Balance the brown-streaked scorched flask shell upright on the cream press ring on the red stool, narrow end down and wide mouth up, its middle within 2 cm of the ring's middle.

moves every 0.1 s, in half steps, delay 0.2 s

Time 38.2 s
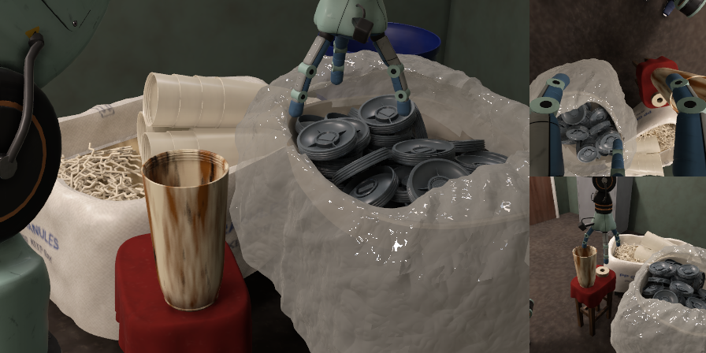C527 R528591490499600500411499545142t500418647i571541647m429541647e485491424

hold
R490504501500508500500
R476510503500518500500
R453518509500534500500
R429526514500554500500
R415530516500564500500
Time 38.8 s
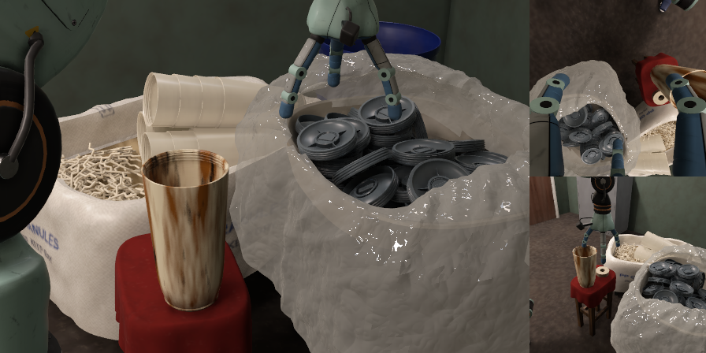C527 R525592490499600500416500554142t500418647i571541647m429541647e484491425

R411532516502566500500
R411534516502566500500
R411534516500568502500
R413532516500566502500
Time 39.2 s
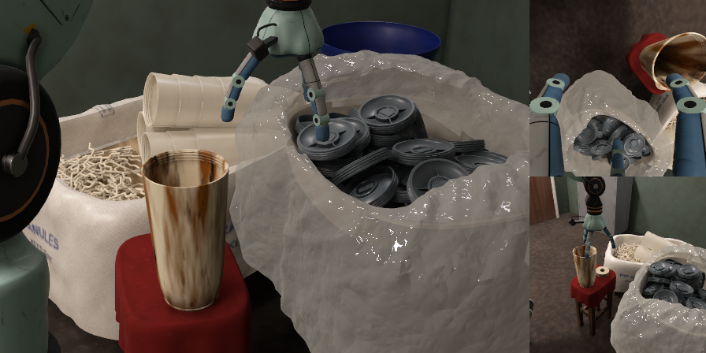C527 R506599494500600500451500587142t500418647i571541647m429541647e477489427

R413532516500566502500
R417532514500564500500
R419530515500562500500
R429526514502554502500
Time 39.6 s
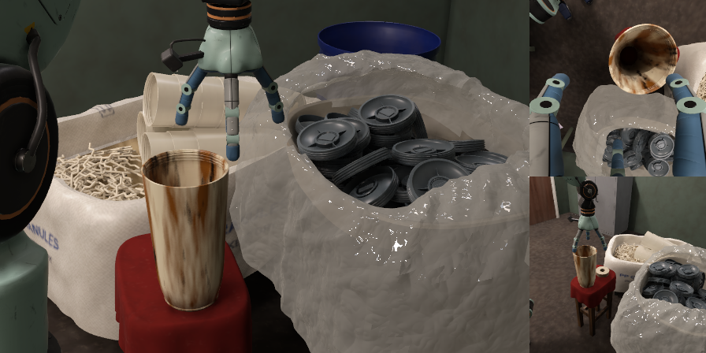C527 R487607497500600500499500600142t500418647i571541647m429541647e470490430

R449520509502540502500
R466512505500526502500
R480506503500514500500
R492502503500506500500
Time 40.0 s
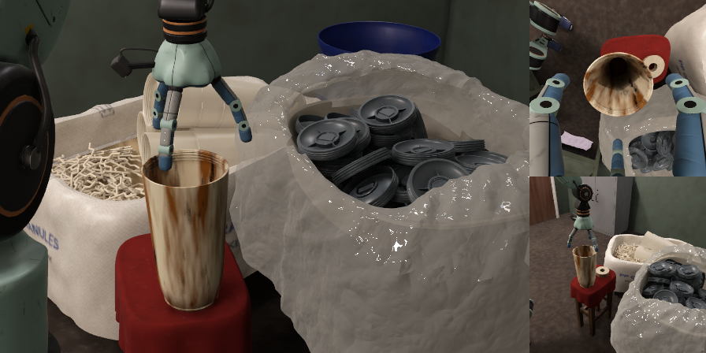C527 R473612499500600500535500594142t500418647i571541647m429541647e464492434

R498502500
hold
R500500500
hold
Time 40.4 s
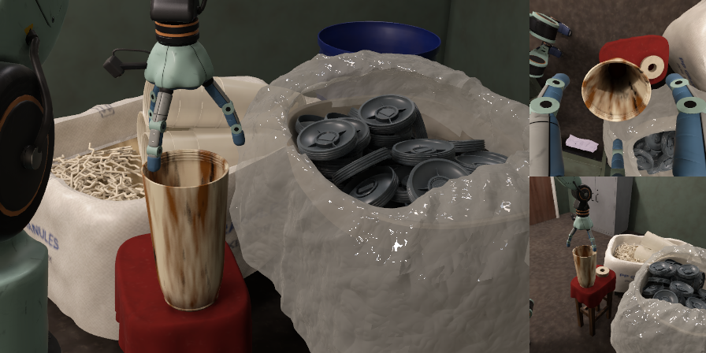C527 R471613500500600500539500592142t500418647i571541647m429541647e463493435

R502506500
R504514497
R505528495
R505540495
R504542497
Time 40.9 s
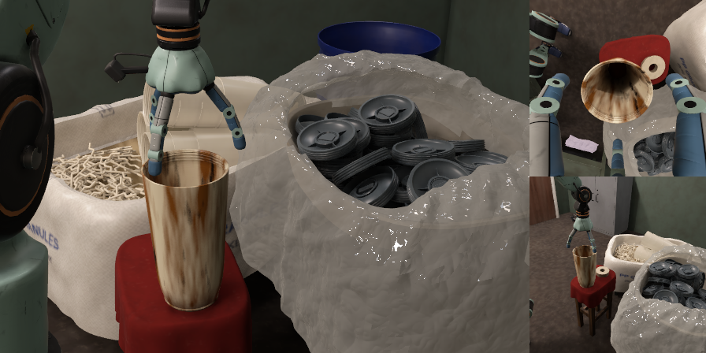C527 R472615499500600500539500592142t500418647i571541647m429541647e463493435

R500538500t500501500i499500500m501500500
R500526500t500503501i497498501m503498501
R500516500t500506502i492495503m508495503
R500508500t500502501i498499501m502499501
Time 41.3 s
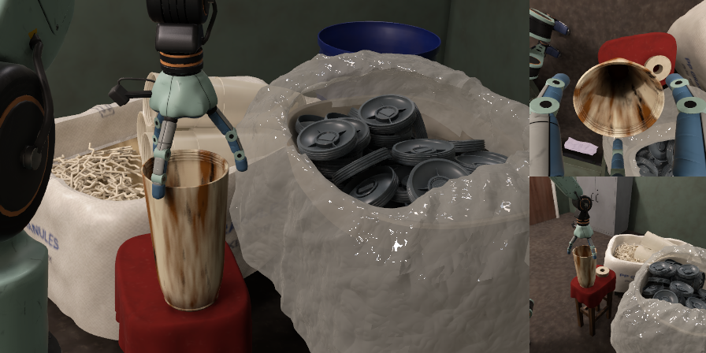C527 R472623499500600500539500592142t500419647i570541647m430541647e464498439

Rt500504501i494497502m506497502
Rt500499499i501501499m499501499
R500500500t500503500i495497501m505497501
Rt500507499i495497498m505497498
Rt500510499i494496498m506496498
Rt500509499i495497498m505497498
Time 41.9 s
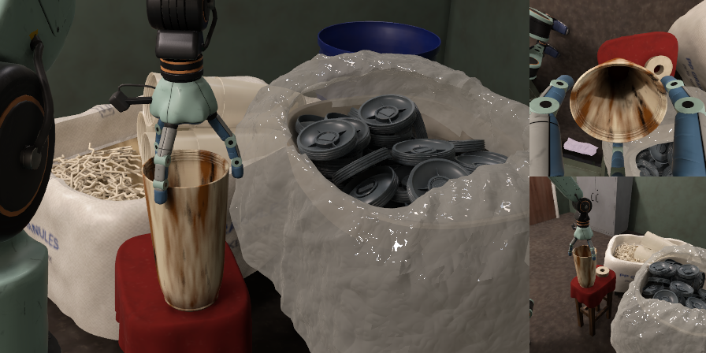C527 R472625499500600500539500592135t500423648i565537649m435537649e465499440

Rt500501500i502501500m498501500
Rt500500501i496498502m504498502
Rt500504502i491494503m509494503
Rt500506501i489493502m511494502
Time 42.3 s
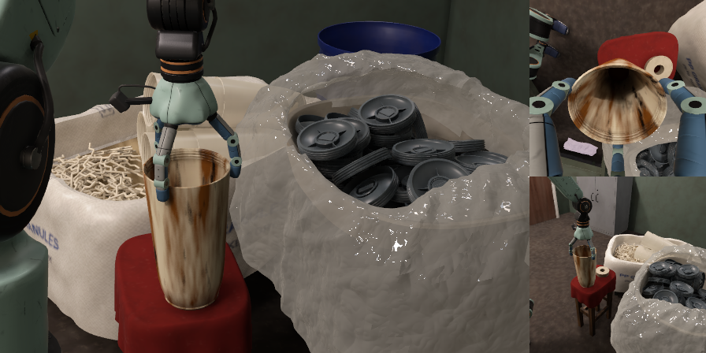C527 R472625499500600500539500592124t500430647i561536647m439535647e465499440

Rt500509501i488493501m512493501
Rt500509501i488494501
Rt500509501
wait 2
R500494500
R500486500
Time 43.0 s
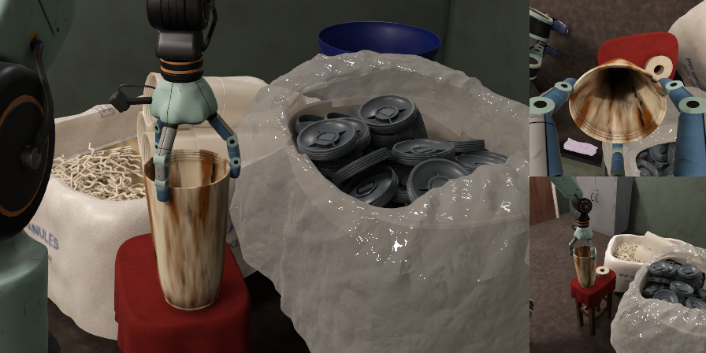C527 R472625499500600500539500592122t500431647i560535647m440534647e465499440

R500474500
R500462500
R500460500
R500464500
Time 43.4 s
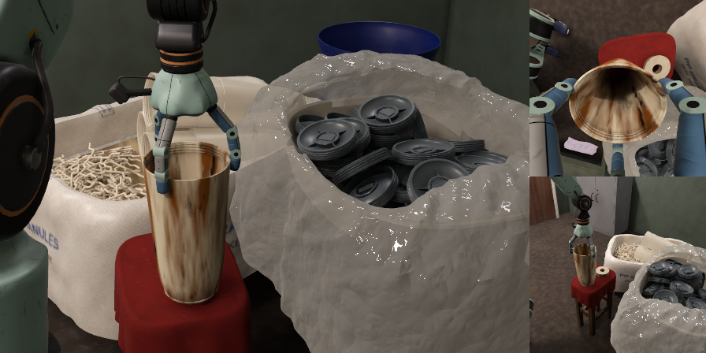C527 R472621499500600500539500592122t500431647i560535647m440535647e464497438

R500474500
R500482500
hold
R500498500
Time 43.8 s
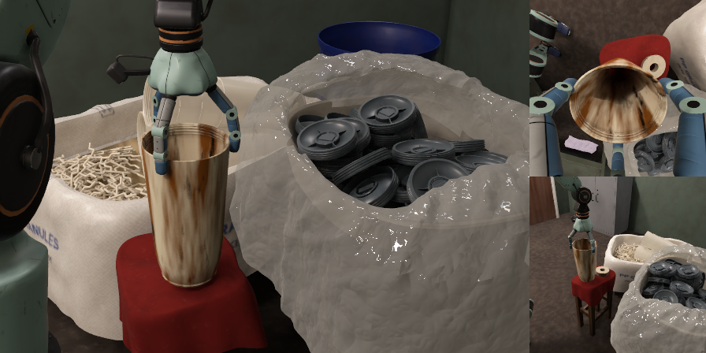C527 R472614499500600500539500592122t500431647i560535647m440535647e464493435

hold
hold
hold
hold
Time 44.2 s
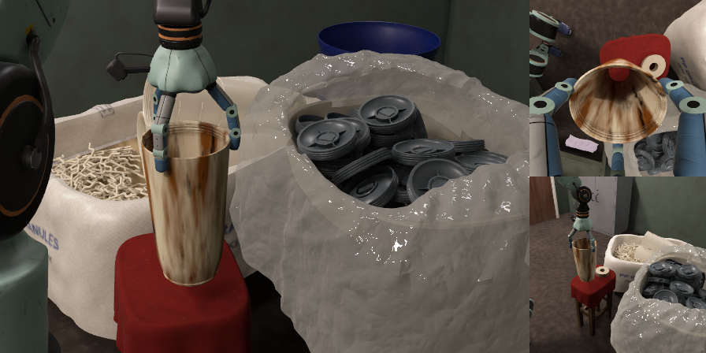C527 R472613499500600500539500592122t500431647i560535647m440535647e464493435

hold
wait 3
R497498508
R495498519
R493498537
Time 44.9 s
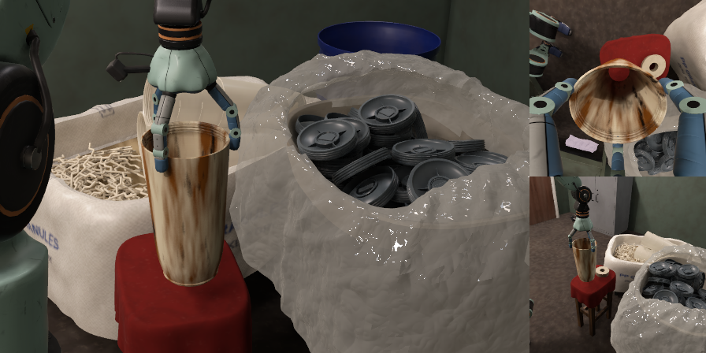C527 R472613499500600500539500592122t500431647i560535647m440535647e464493435

R489496552
R483496567
R483498577500500498500
R483500579
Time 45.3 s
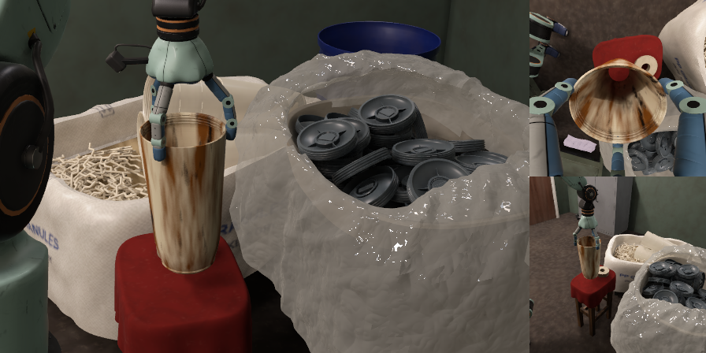C527 R470613509500600499539500592122t500431647i560535647m440535647e463497439

R482502575500500500500
R485502563500500500500
R487504554
R491508540
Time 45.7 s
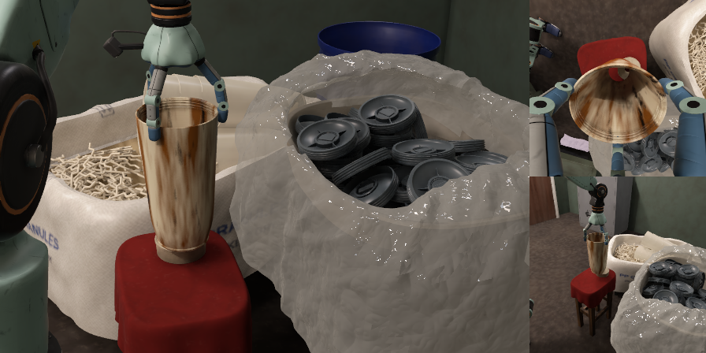C527 R466613525501600498539501592122t500431647i560535647m440535647e460510447

R493512525
R498514512500500500500
R499516506
R500514502
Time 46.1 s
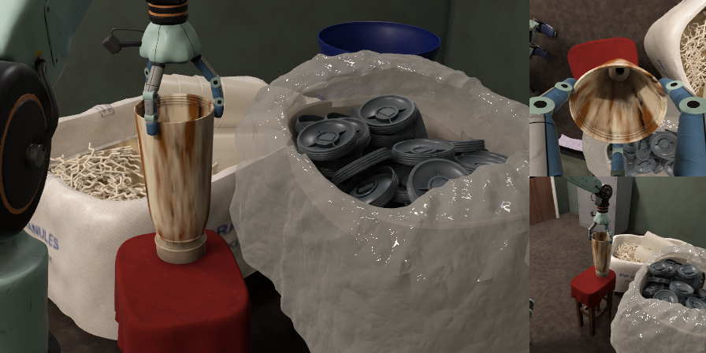C527 R464615533501600498539502592122t500431647i560535647m440535647e458521452

R500510500
hold
hold
hold
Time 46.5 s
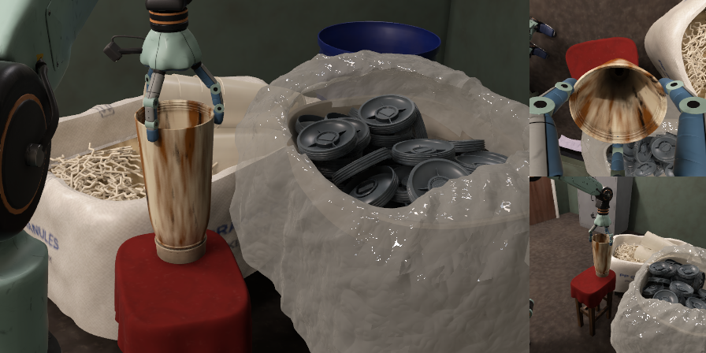C527 R464618533501600498539502592122t500431647i560535647m440535647e458524453

R500500500
R500502500t500506501i491495502m509495502
Rt500502501i497498501m503498501
Rt500499500i501501500m499501500
Rt500497500i503501500m497501500
Rt500495500i504502500m496502500
Rt500491500i508504500m492504500
Ri505503500m494503500
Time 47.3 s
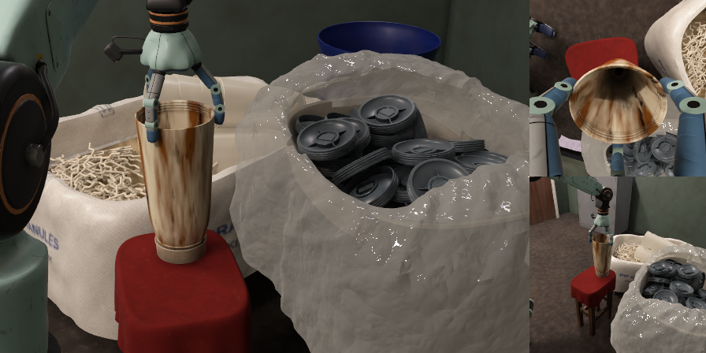C527 R465618533501600498539502592126t500430647i562536647m439536647e458525453

Rt500496499m497502499
hold
hold
Rt500497500i503501500m497502500
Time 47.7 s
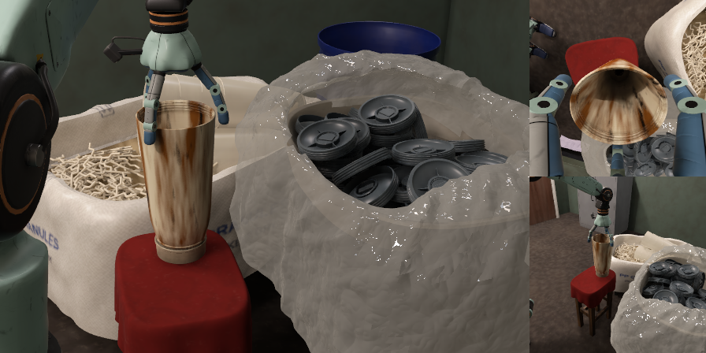C527 R465618533501600498539502592141t500421647i568539647m432539647e458525453

R500492500
R500482500
R500468500
R500454500
R500438500
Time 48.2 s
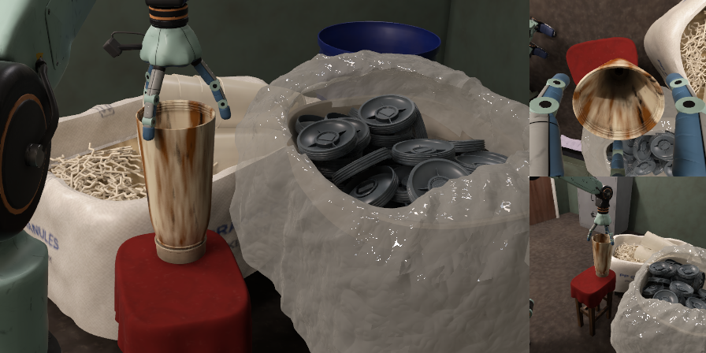C527 R465615533501600498539502592142t500418647i571541647m429541647e458523453

R500428500
R500432500
R500438500
R500456500
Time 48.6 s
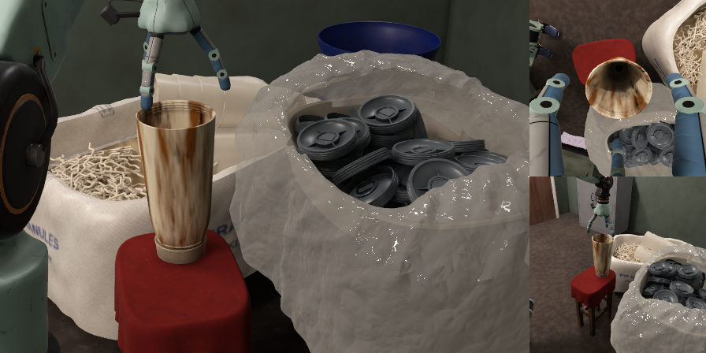C527 R465601533501600498539501592142t500418647i571541647m429541647e458517451

R500474498
R500488500
hold
R500500500
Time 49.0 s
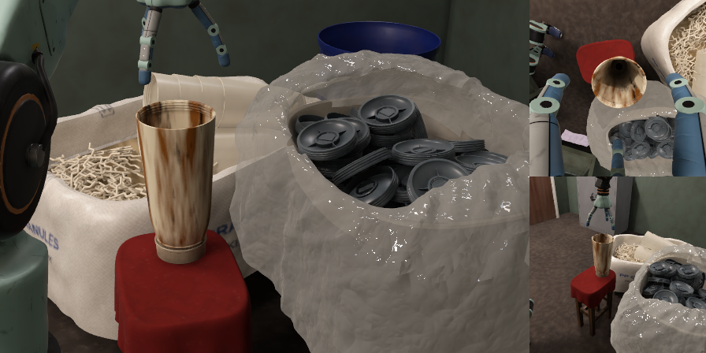C527 R464593533501600498539501592142t500418647i571541647m429541647e458514449

hold
hold
hold
hold
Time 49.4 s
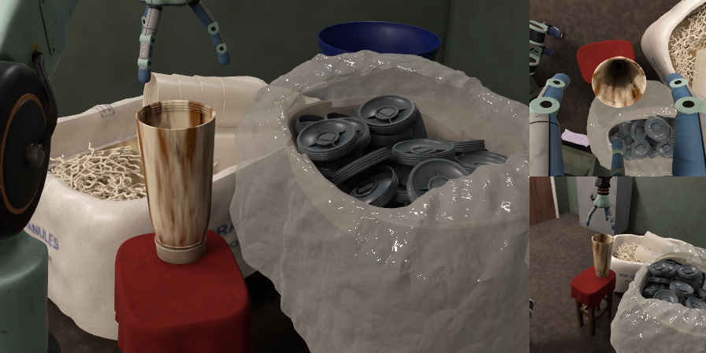C527 R464593533501600498539502592142t500418647i571541647m429541647e458514449

hold
hold
hold
hold
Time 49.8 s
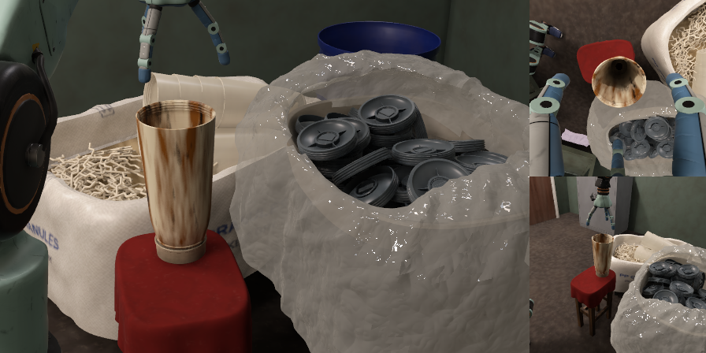C527 R464593533501600498539502592142t500418647i571541647m429541647e458514449

done
